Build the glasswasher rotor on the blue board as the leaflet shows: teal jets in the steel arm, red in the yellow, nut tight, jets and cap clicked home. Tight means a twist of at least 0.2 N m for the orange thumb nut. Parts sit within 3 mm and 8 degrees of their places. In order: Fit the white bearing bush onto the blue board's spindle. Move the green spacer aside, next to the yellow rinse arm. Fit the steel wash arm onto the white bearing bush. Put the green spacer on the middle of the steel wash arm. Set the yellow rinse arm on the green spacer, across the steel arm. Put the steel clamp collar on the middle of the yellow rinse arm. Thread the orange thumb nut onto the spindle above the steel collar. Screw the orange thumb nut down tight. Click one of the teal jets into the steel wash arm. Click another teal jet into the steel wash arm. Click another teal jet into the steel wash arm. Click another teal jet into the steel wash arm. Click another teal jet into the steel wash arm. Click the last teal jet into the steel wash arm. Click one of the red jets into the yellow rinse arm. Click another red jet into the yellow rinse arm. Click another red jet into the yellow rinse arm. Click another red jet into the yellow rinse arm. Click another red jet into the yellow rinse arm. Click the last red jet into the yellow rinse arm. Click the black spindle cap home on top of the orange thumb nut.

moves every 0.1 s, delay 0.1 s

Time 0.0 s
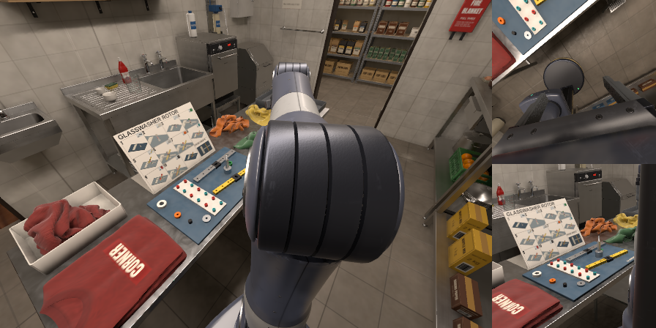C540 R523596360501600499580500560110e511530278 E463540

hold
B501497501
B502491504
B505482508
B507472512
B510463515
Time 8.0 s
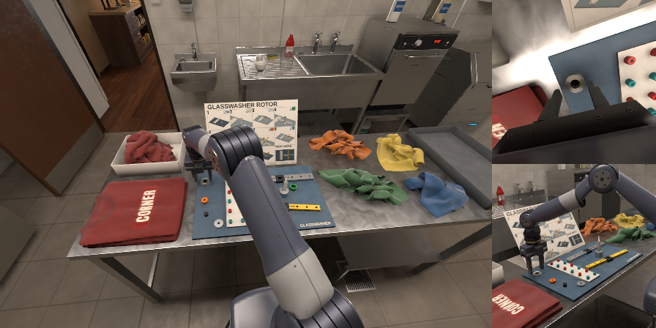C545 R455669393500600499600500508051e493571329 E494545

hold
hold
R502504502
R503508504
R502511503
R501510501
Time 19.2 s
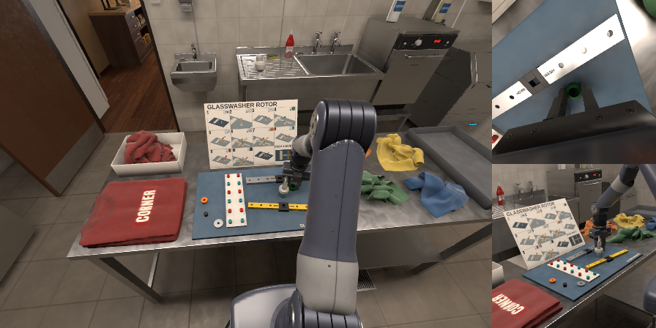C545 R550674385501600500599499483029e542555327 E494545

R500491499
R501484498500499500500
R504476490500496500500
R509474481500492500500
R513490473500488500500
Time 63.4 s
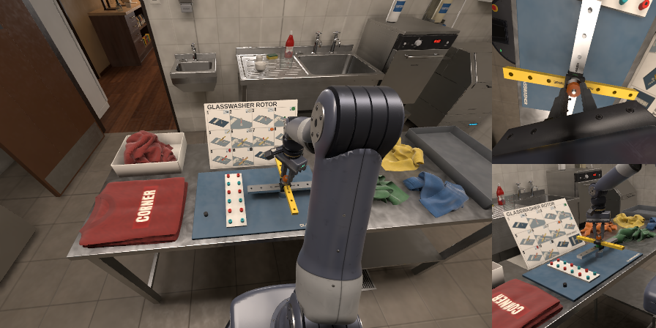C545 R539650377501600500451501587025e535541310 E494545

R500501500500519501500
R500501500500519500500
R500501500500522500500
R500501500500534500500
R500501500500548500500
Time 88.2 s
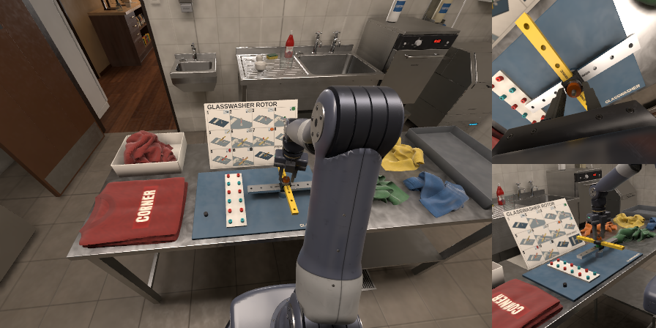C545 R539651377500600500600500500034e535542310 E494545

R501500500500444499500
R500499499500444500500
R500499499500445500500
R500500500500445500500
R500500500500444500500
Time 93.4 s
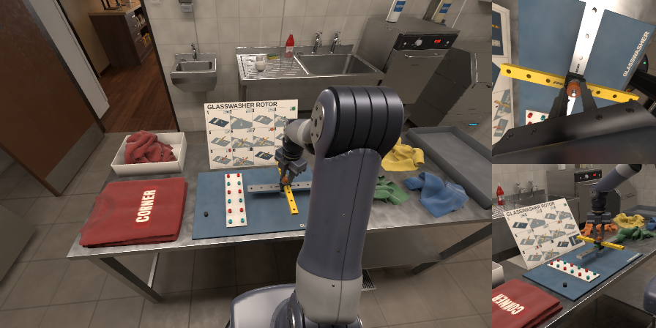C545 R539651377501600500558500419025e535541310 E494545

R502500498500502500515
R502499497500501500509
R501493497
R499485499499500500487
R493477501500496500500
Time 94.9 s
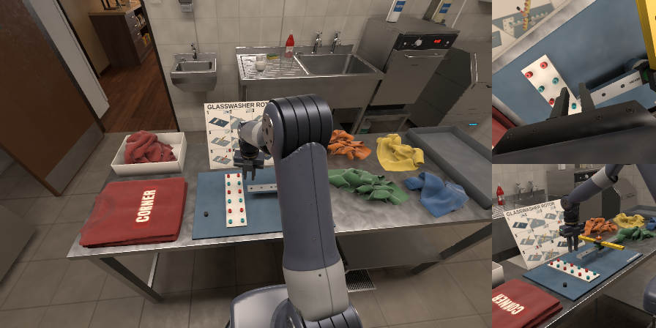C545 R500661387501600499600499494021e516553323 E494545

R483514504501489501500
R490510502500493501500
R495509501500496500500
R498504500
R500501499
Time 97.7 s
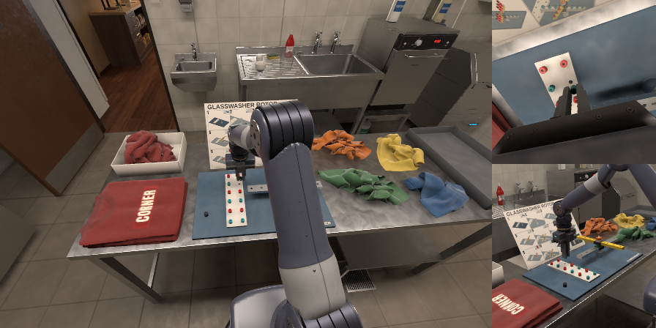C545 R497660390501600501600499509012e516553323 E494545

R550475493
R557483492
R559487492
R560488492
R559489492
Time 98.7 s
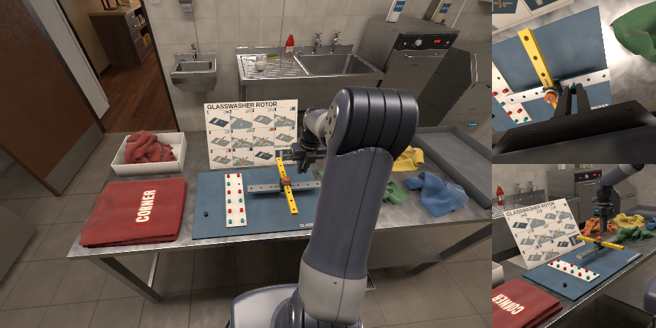C545 R559645381500600500600500509012e544543311 E494545

R541514495
R526521497
R514522498
R505519499
R501513499
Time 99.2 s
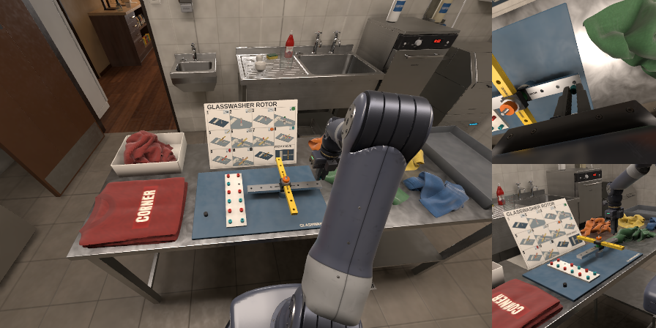C545 R572655380500600500600500509012e550547315 E494545

R500507499
R500502499
hold
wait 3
R499500500
hold
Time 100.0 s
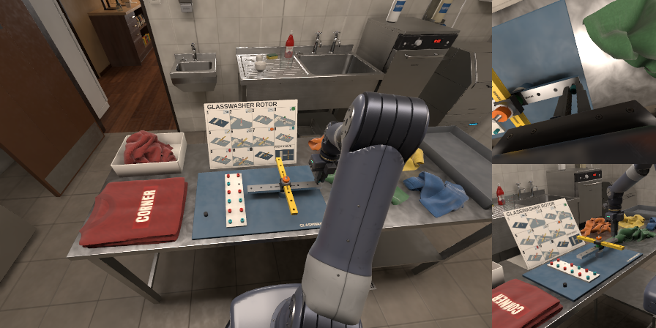C545 R572657380501600500600499509012e550547316 E494545

hold
R500499499
hold
R500500499
R500502498
R500505497
R500506498
R500506499
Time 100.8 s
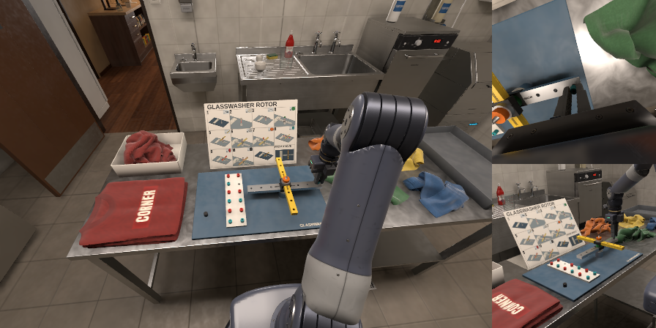C545 R572659379501600500600500509012e551548317 E494545

R500507499
R500507499
R500502499
R500500499
R500499499
hold
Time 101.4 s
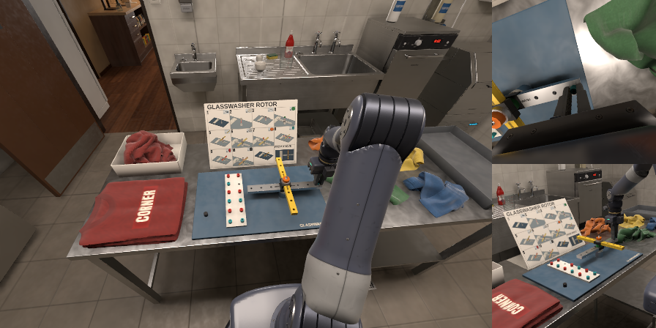C545 R572660379500600500600500509012e551548317 E494545

hold
R500499499500500500514
R500499499500500500509
hold
hold
R500494499
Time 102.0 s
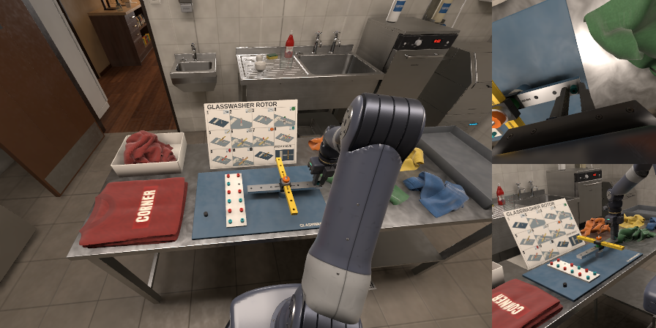C545 R572660379500600500600500509021e551548317 E494545

R500486499
R499473499
R498459499
R486456501
R466466503
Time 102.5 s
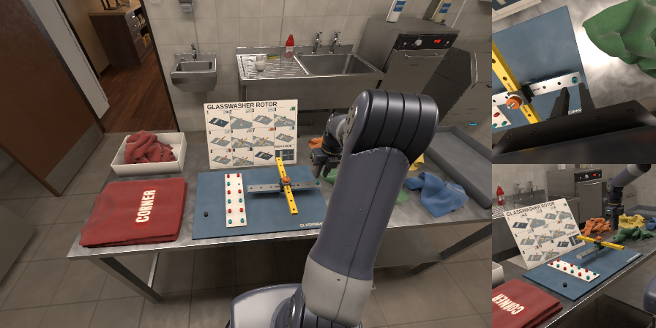C545 R569644380501600500600499509021e547543310 E494545

R450483504
R444502504
R441514505
R442517505
R441517505
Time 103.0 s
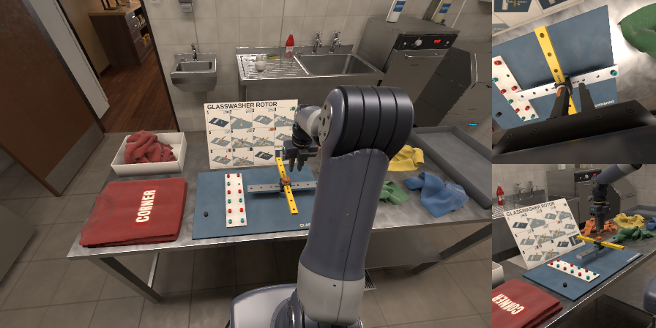C545 R540645383501600500600499509021e535542311 E494545

R441516505
R441517505
R443516505
R442516506
R442516505
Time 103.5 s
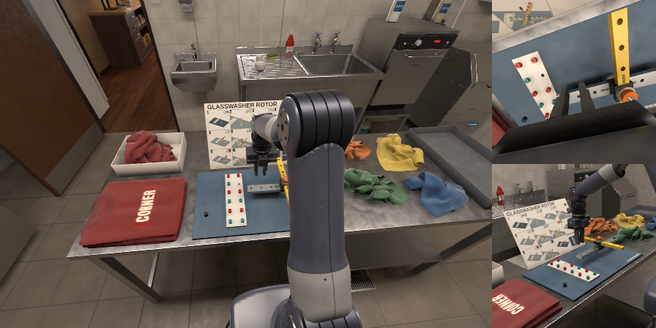C545 R508654387501600500600499509021e521548318 E494545

R446516504
R451517504
R462517503
R473516502
R483514501
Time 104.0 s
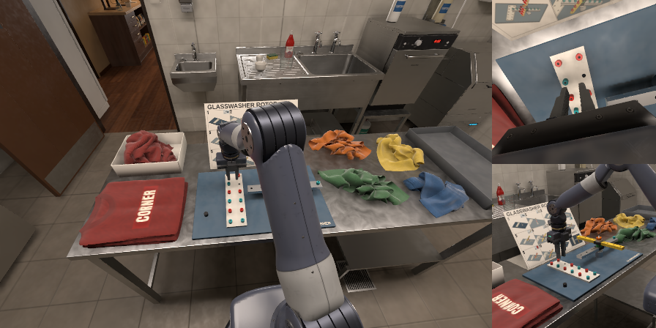C545 R484663389501600500600499509021e509557324 E494545

R491513500
R497509500
R500503500
R501500499
hold
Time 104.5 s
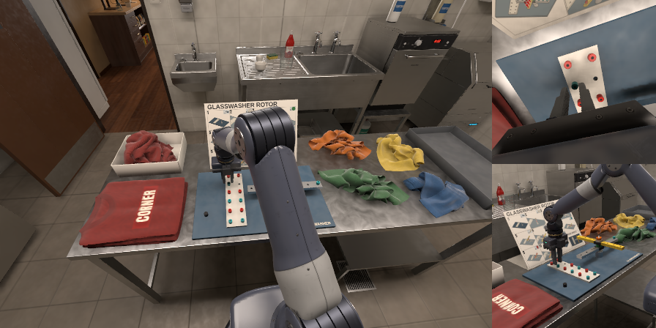C545 R481667389501600500600499509021e507559326 E494545

hold
hold
hold
R502499499
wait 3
R501507499
R501513499
R501510500
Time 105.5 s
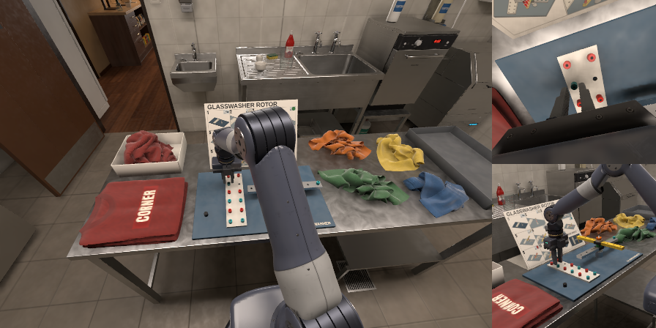C545 R482670389501600500600499509021e507561327 E494545

R501503500500500500478
R501500499
hold
hold
R501498499
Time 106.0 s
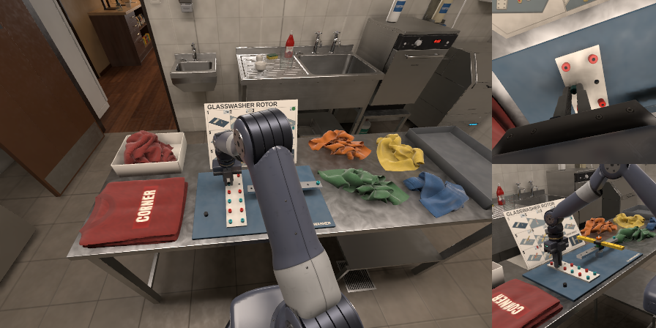C545 R482672389501600500600499509012e506561328 E494545

R501490499
R504481499
R518472498
R534468495
R548470494
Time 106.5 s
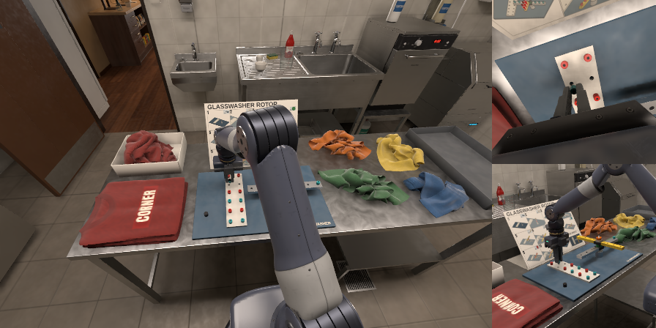C545 R487663389501600500600499509012e512554323 E494545

R555475493
R558479492
R558481492
R559481492
R561480492
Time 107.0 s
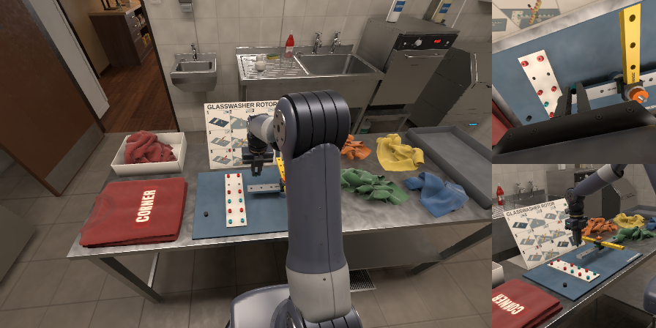C545 R517650385500600500600500509012e528544314 E494545

R559480493
R559481493
R561484493
R558491493
R547509494
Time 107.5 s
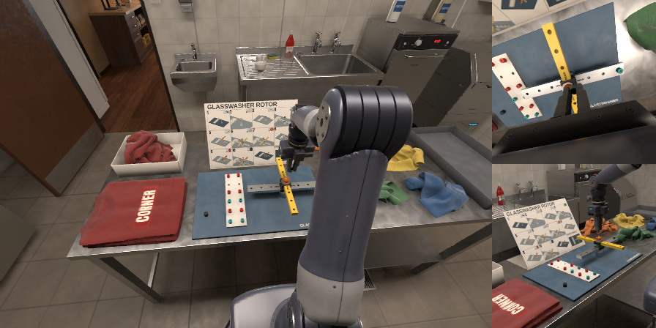C545 R549641381500600500600500509012e540541308 E494545

R535526495
R520532497
R509527499
R503520499
R501515499
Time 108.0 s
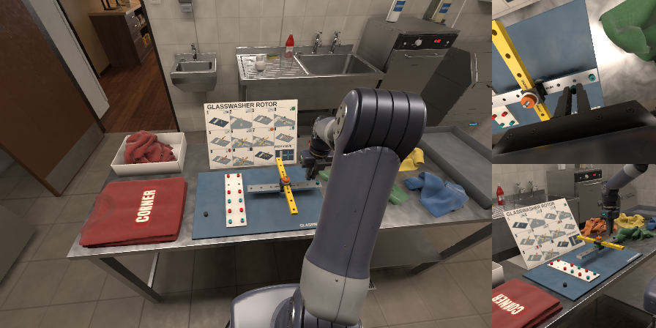C545 R562653379501600500600499509012e546545314 E494545

R500508499
hold
hold
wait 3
R500500500
hold
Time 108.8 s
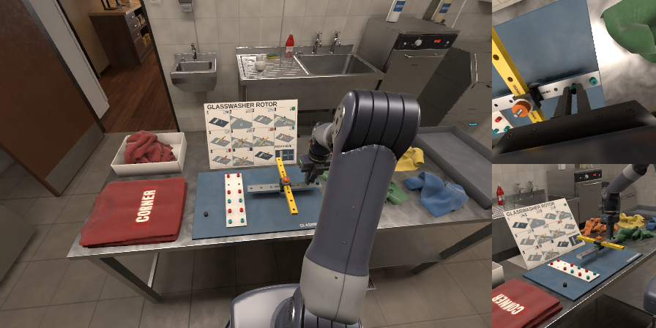C545 R562656379501600500600499509012e546546315 E494545

hold
hold
R499502499
R499505500
R500506500
R501506499
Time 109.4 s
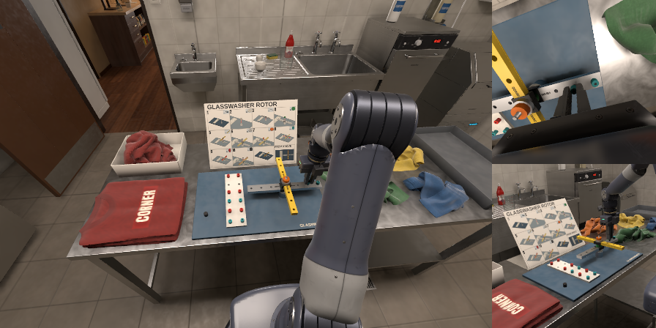C545 R562658379501600500600499509012e546546316 E494545

R500507499
R500507499
R500503499
R500501499
hold
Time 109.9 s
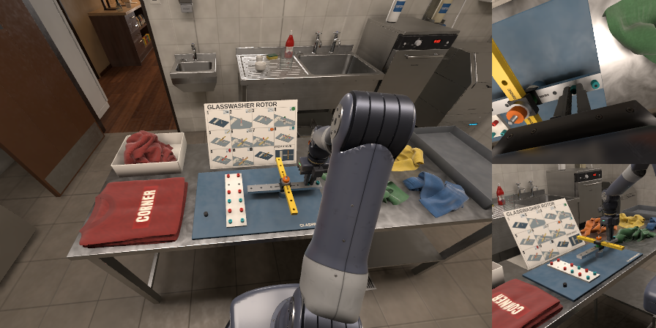C545 R562660379501600500600499509012e546547317 E494545

hold
R500500499500500500514
R500500499500500500510
hold
hold
R500495500
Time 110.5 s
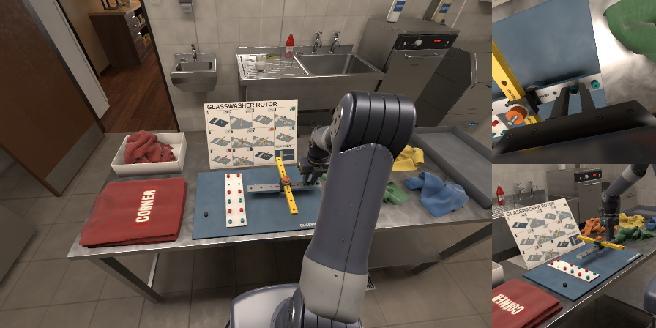C545 R562660379501600500600499509022e546547316 E494545

R500487500
R496476499
R490466497
R476465495
R459475492
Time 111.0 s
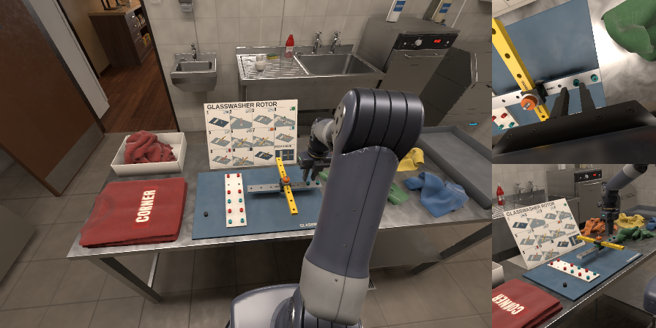C545 R559648378501600500600499509022e542542309 E494545

R448487490
R445497489
R444502489
R442503489
R443504489499500501500
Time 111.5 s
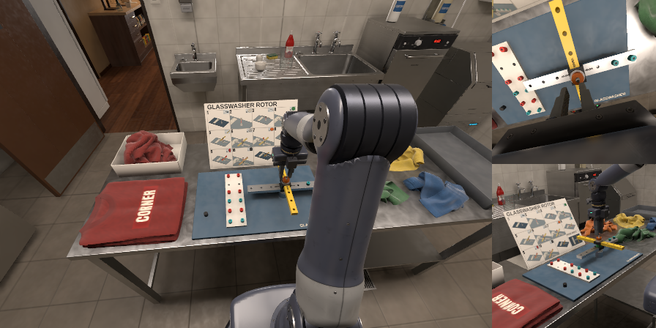C545 R530644374501600500600499509022e531538304 E494545

R443504490
R447509490
R450518491
R459527493
R473533495
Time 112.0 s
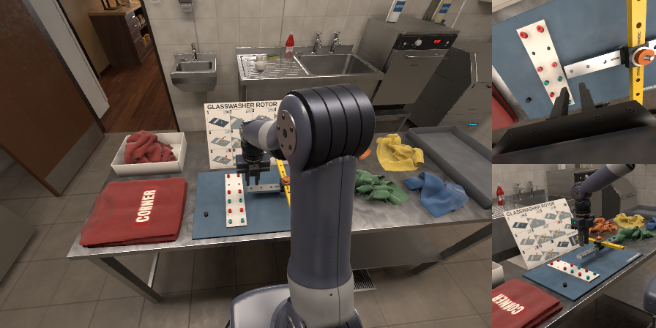C545 R500650369501600500600499509022e519541307 E494545

R486533497
R494527498
R498520499
R500515499
R501510499
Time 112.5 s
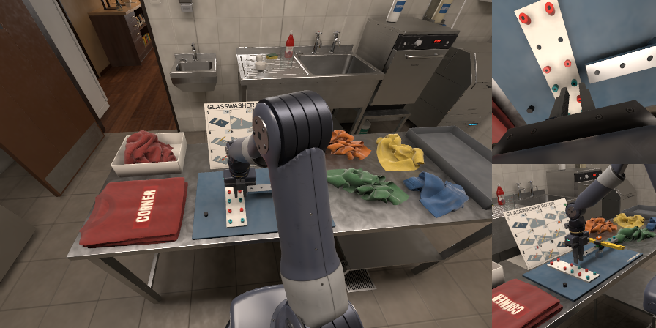C545 R494665368501600499600499509022e514546314 E494545

R501504499
hold
hold
hold
R501507499501501500500
R501514499
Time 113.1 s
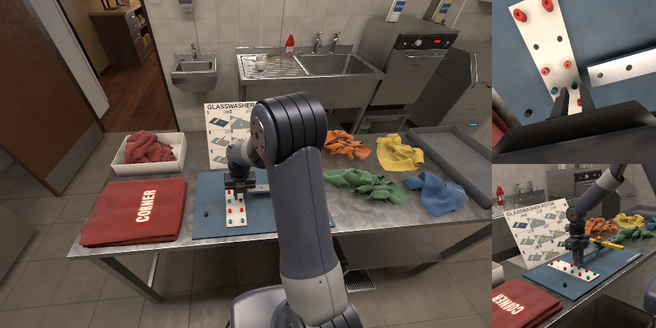C545 R494668368501600500600499509022e514547315 E494545

R501511500500500500500
R501504500500500500478
hold
hold
hold
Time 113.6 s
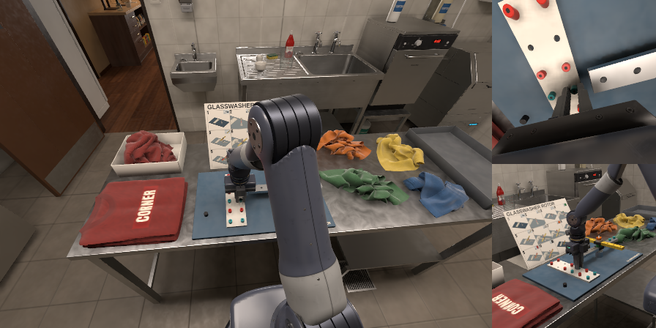C545 R494672368501600500600499508013e513549317 E494545

R501498499
R501491499
R501481500
R504467501
R510458501
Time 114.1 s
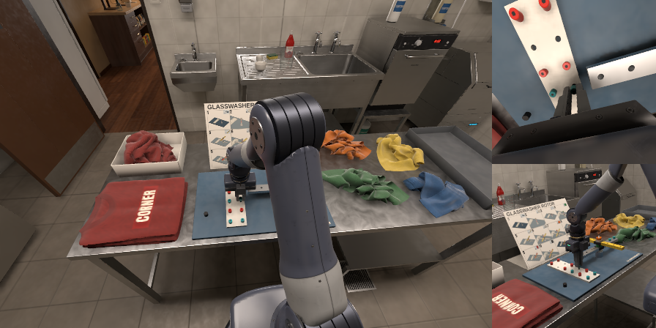C545 R495666368501600500600499509012e515545312 E494545

R528461504
R546470508
R555477510
R557479510
R557480510
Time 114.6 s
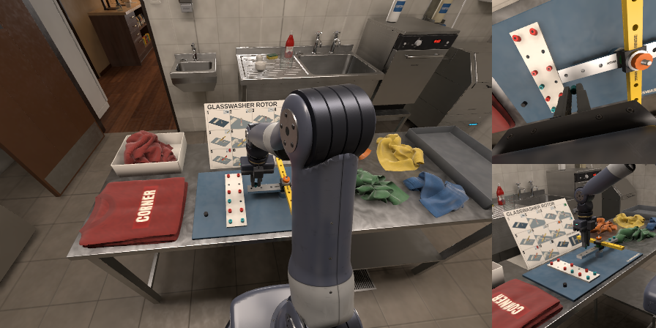C545 R515648372500600500600500508012e527539305 E494545

R558481510
R559485510
R557492510
R546510508
R532527506
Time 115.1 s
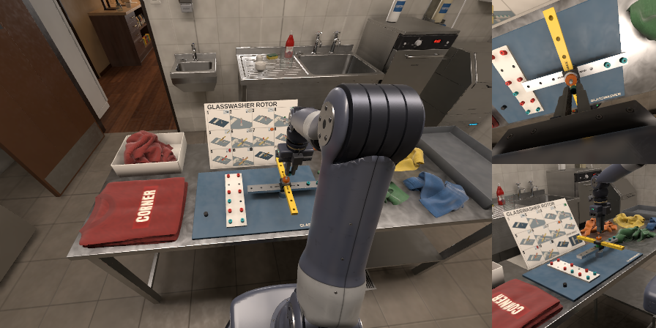C545 R545641377500600500600500508012e538540307 E494545

R517531504
R507526501
R502519499
R501514499
R500507499
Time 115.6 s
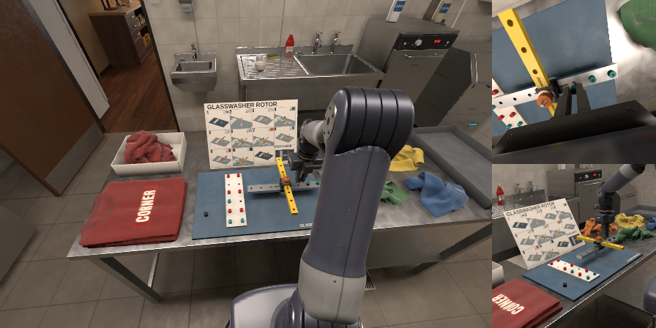C545 R552655378501600500600499508012e541544314 E494545

hold
hold
hold
R500502500500499500500
R500505500
R500506499
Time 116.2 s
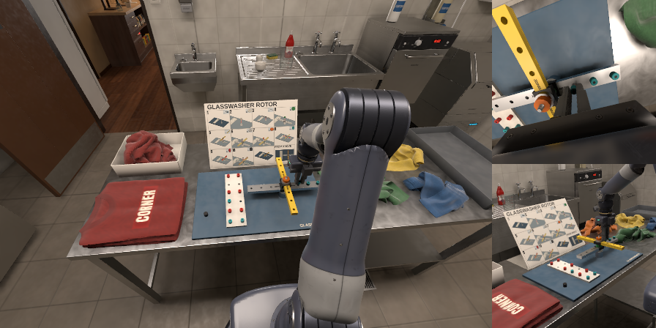C545 R552657378501600500600499509012e541545315 E494545

R500506499
R500507499
R500507499
R500503499
R500500499
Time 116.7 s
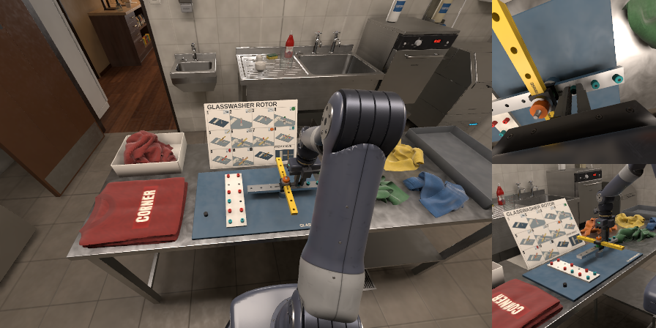C545 R552660378501600500600499509012e541546316 E494545

hold
hold
hold
R500499499500500500515
R500499499500500500510
hold
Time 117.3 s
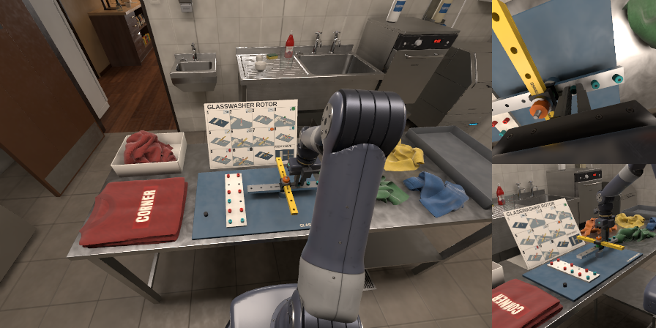C545 R552660378501600500600499509022e541546316 E494545

hold
R500498499
R500492499
R500482500
R500468500
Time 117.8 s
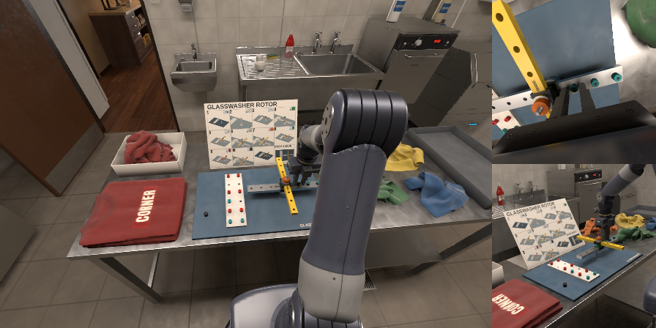C545 R552656378501600500600499509022e541544314 E494545

R497459499
R481463496
R464473493
R453493490
R447509490
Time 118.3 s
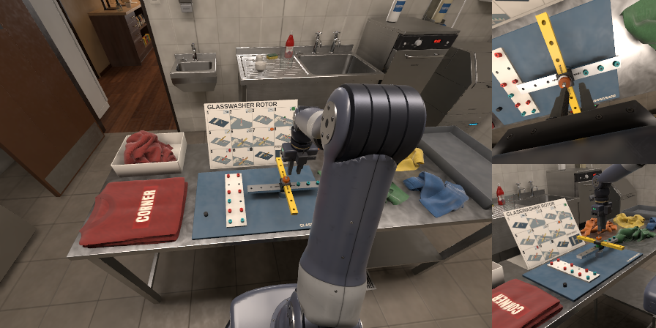C545 R538641376501600500600499509022e535538304 E494545

R447518490
R446520489
R446520489
R446520490500500501500
R447520491
